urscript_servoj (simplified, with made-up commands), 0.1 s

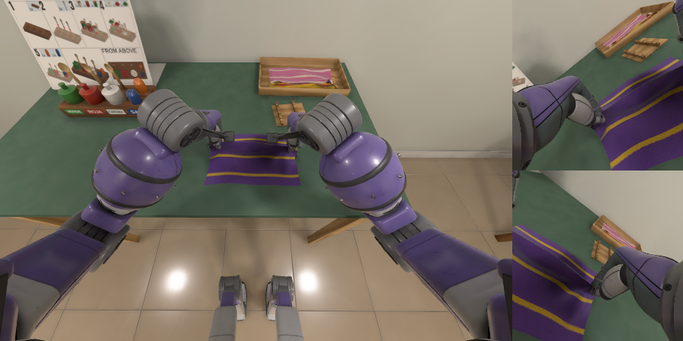R joints 52 23 -35 130 8 -105 44, 465 -98 70, 4 0 -100, 100 -4 4, 0, tips 14 37 125, 19 50 125, 5 51 127, -12 47 122. L joints 53 27 -33 130 14 -101 42, 470 108 73, 5 -1 -100, -100 3 -5, 0, tips 16 -40 125, 19 -53 126, 5 -49 126, -13 -47 122. Torso joints 408. Base. Head 0 60. Camera 161 0 451, 50 0 -87, 0 -100 0
right: servoj([0.9090, 0.4004, -0.6106, 2.2699, 0.1437, -1.8278, 0.7639])
right: rq_move(255)
right: set_thumb([0.014, 0.037, 0.125])
right: set_index([0.019, 0.050, 0.125])
right: set_middle([0.005, 0.051, 0.127])
right: set_ring([-0.012, 0.047, 0.122])
left: servoj([0.9169, 0.4629, -0.5814, 2.2708, 0.2397, -1.7613, 0.7251])
left: rq_move(255)
left: set_thumb([0.016, -0.040, 0.125])
left: set_index([0.019, -0.053, 0.126])
left: set_middle([0.005, -0.049, 0.126])
left: set_ring([-0.013, -0.047, 0.122])
set_torso([0.408])
set_base([0.000, 0.000, 0.0000])
set_head([-0.0004, 1.0479])

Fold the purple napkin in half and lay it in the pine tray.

right: servoj([0.9228, 0.3984, -0.6085, 2.2906, 0.1354, -1.8407, 0.7623])
right: set_thumb([0.019, 0.068, 0.111])
right: set_index([0.020, 0.033, 0.117])
right: set_middle([0.005, 0.040, 0.121])
left: servoj([0.9322, 0.4599, -0.5763, 2.2861, 0.2395, -1.7775, 0.7234])
left: rq_move(254)
left: set_thumb([0.019, -0.072, 0.110])
left: set_index([0.020, -0.034, 0.117])
left: set_middle([0.005, -0.038, 0.120])
